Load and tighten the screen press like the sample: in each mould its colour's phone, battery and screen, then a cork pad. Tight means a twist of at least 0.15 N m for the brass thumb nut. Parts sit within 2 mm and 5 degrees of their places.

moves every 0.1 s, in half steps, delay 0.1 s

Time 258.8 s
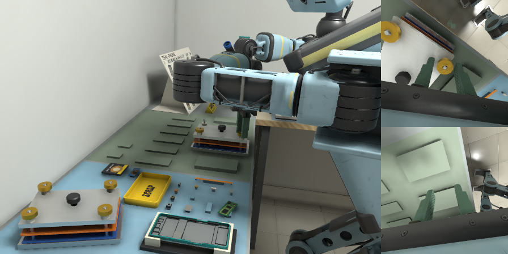C521 R556588567500600500596500472038e630534589 L546597496500600500527500404038e503539433

L500500500500398500500
L500500500500398500500
L500500500498398499500
L500500500498398499500
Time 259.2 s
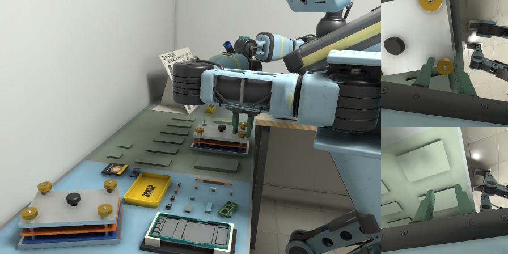C521 R556588567500600500596500472038e630534589 L546597496500600500587500451038e503540432

L500500500499398502500e500496500
L500500500499400502500
L500500500500398500500
L500500500498398499500
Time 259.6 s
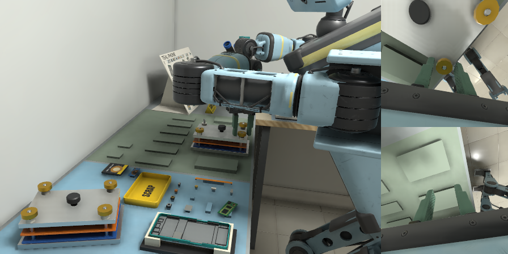C521 R556588567500600500596500472038e630534589 L546597496500600500597500525038e503540432

L500500500498398499500
L502500501500398500500
L500500500499398502500
L500500500499398502500e500496500
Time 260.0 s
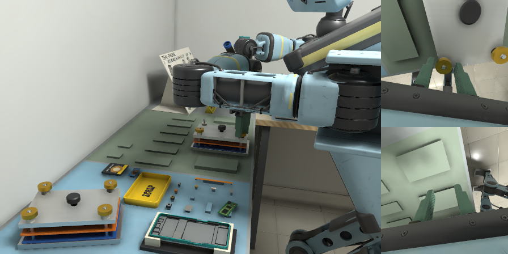C521 R556588567500600500596500472038e630534589 L546597496500600500551500586038e503541432

L500500500500398500500
L500500500500402500500
L500500500498432499500
hold
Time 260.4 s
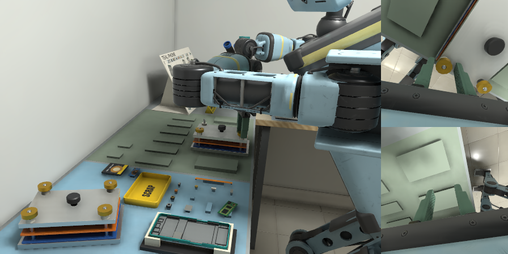C521 R556588567500600500596500472038e630534589 L546597496500600500481500598038e503541432

L500500500500496500500
L500500500500500500481
hold
hold
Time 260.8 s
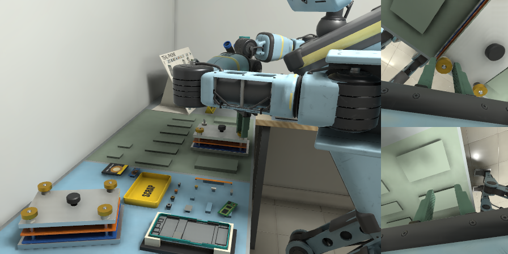C521 R556588567500600500596500472038e630534589 L546597496500600500475500597027e503542432

hold
L499500502502502501500
L499500502502538501500
L499500502500582500500
L499502502502604501500
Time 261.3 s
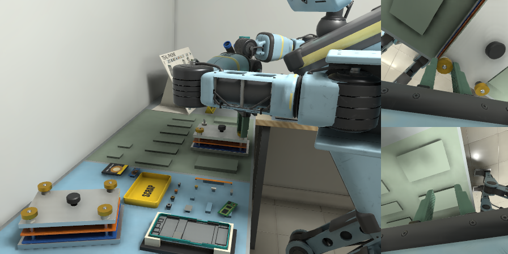C521 R556588567500600500596500472038e630534589 L546597496500600500487500599027e503542432

L499502502503610499500
L499502502503612499500
L499502502503610499500
L499502502503610499500e501492503
